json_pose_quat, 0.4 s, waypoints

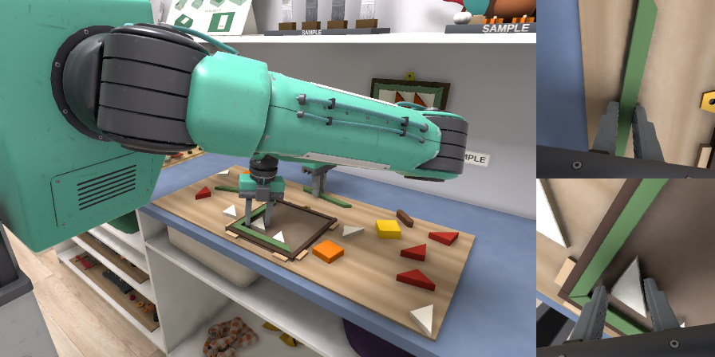R 427 -85 34, -9 9 -99, 69 -71 -13, 40. L 682 -121 25, -1 0 -100, -99 16 1, 16. Base. Camera -138 -569 484, 72 57 -41, 61 -79 -2
{"right": {"position": [0.427, -0.085, 0.034], "rotation": [0.062, -0.924, -0.377, 0.025], "gripper": 0.040}, "left": {"position": [0.682, -0.121, 0.025], "rotation": [0.001, 0.648, -0.762, -0.003], "gripper": 0.016}, "base": [0.000, 0.000, 0.000]}

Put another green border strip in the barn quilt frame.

{"right": {"position": [0.417, -0.075, 0.035], "rotation": [0.094, -0.921, -0.377, 0.035]}, "left": {"gripper": 0.009}}
